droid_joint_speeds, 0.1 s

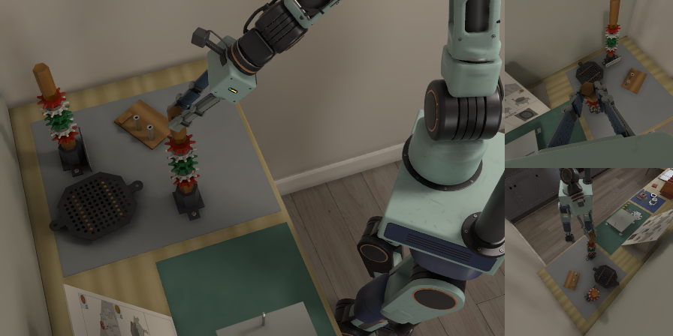R joints 65 20 81 134 -74 8 -128, 515 128 1107, 59 30 -75, 45 -89 0, 26. Torso joints 422. Base. Camera 89 828 2111, 21 -52 -83, -93 -37 0

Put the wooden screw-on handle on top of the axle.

[-0.18, -0.06, -0.21, -0.01, -0.08, -0.08, 0.10, 0.86, -0.001, 0.000, 0.000, 0.00]
